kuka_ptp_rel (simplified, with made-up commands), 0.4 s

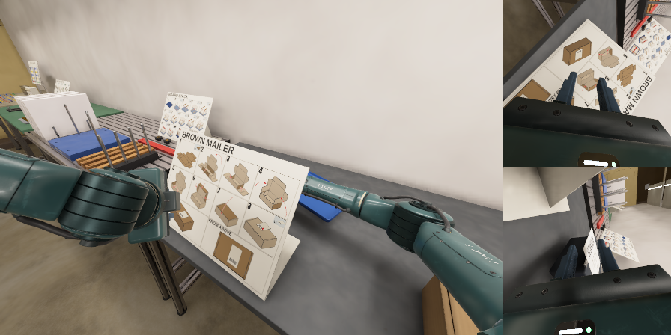R joints 67 33 -76 68 -48 17 26, 691 -82 80, 64 73 -25, 15 20 97, 36. L joints 140 25 -128 133 -117 62 24, 450 100 183, 75 0 -67, 67 0 75, 36. Torso joints 350. Base. Head -11 30. Camera 118 -18 452, 85 -17 -50, -20 -98 0

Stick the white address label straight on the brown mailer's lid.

R: PTP_REL {A1 -0.02, A2 -0.91, A3 0.22, A4 -1.12, A5 0.04, A6 0.24, A7 -0.36}
